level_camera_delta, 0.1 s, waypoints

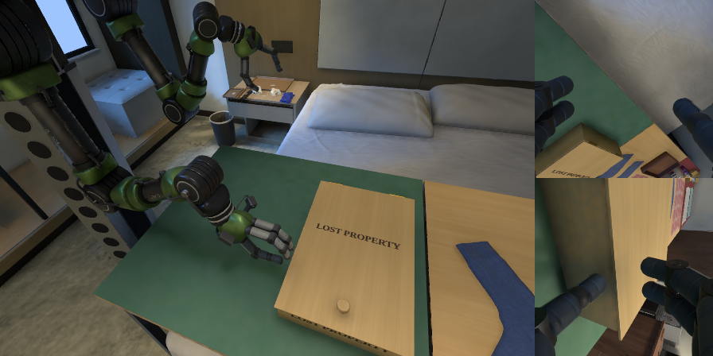R -7 508 324, 82 46 -35, 45 -89 -13, 29, tips 0 -24 145, 12 23 146, -12 23 147. L -28 333 869, 42 91 -1, 80 -37 47, 84, tips 0 51 145, 12 -50 147, -12 -50 147. Base. Camera 607, -5 66 75, 100 7 0

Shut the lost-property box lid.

R466481508499500499510t500494500i500506500m500506500 L500500500500502501499t500500500i500500500 B500500500
